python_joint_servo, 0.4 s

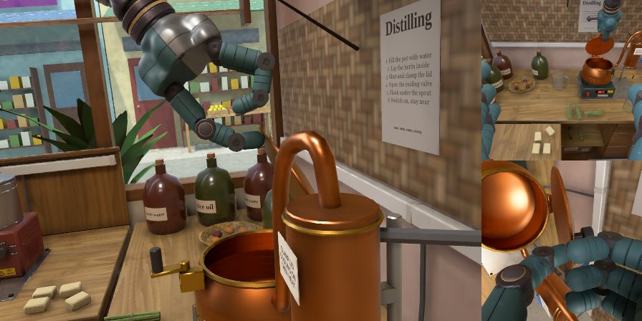R joints 50 -16 18 136 -62 56 104, 253 -634 461, -18 -58 -80, -7 -80 59, 0, tips 0 1 231, 37 18 174, 0 18 173, -37 18 174. L joints 18 15 -1 109 53 87 -38, 556 111 613, -1 -98 -21, -100 1 1, 202, tips 0 120 232, 37 -117 234, 0 -117 234, -37 -117 234. Torso joints 242. Camera -389 -523 556, 97 -14 -20, -16 -98 -8
right.servo_j([0.866, -0.275, 0.316, 2.370, -1.087, 0.983, 1.821])
right.gripper.move(0.000)
right.move_thumb(0.000, 0.001, 0.231)
right.move_index(0.037, 0.018, 0.174)
right.move_middle(0.000, 0.018, 0.173)
right.move_ring(-0.037, 0.018, 0.174)
left.servo_j([0.321, 0.262, -0.012, 1.900, 0.925, 1.512, -0.665])
left.gripper.move(0.202)
left.move_thumb(0.000, 0.120, 0.232)
left.move_index(0.037, -0.117, 0.234)
left.move_middle(0.000, -0.117, 0.234)
left.move_ring(-0.037, -0.117, 0.234)
torso.move(0.242)

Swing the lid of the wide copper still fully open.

right.servo_j([0.906, -0.305, 0.192, 2.316, -1.181, 0.814, 1.729])
right.move_thumb(0.000, 0.003, 0.231)
right.move_middle(0.000, 0.017, 0.173)
left.servo_j([0.321, 0.262, -0.012, 1.900, 0.925, 1.511, -0.665])
